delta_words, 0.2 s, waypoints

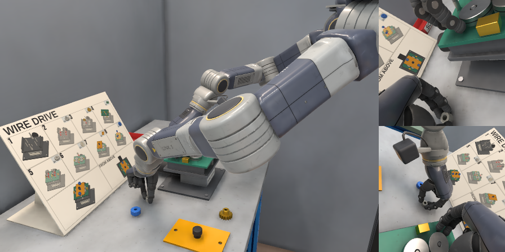R -18 369 820, 0 100 0, -91 0 -42, 40, tips 15 20 125, 24 74 126, 6 74 125, -10 40 66, -21 39 60. L -120 469 727, 0 100 0, 41 0 -91, 10, tips 15 -33 124, 24 -57 125, 6 -57 125, -10 -43 56, -22 -42 51. Base. Camera 486, 0 33 94, 100 0 0

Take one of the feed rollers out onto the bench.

R down 1 away 1 cw 1 close 21t500505500i500493500m500495500r500500500l500500500 L right 0 tipaway 0 open 1t499501500i501499500m500499500r500500500l501501500 B501500500
